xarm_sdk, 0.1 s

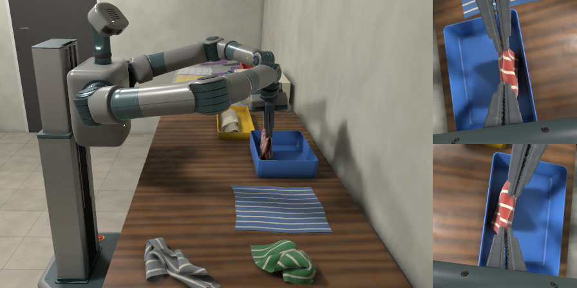R 679 -76 138, 10 27 -96, 99 -2 10, 4. L 689 18 138, 10 -28 -96, -99 2 -11, 2. Base. Camera 442 -1529 676, 3 93 -37, 100 -2 2
right.set_servo_cartesian([679.3, -75.9, 137.7, 173.8, -15.9, 90.7])
right.set_gripper_position(25)
left.set_servo_cartesian([688.6, 17.9, 138.1, -173.6, -15.9, -93.1])
left.set_gripper_position(15)
base.move(0.0, 0.0, 0.0)

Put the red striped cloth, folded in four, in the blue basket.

right.set_servo_cartesian([701.6, -77.1, 124.9, 175.2, -15.8, 90.4])
right.set_gripper_position(0)
left.set_servo_cartesian([710.0, 17.4, 125.1, -174.9, -16.1, -92.8])
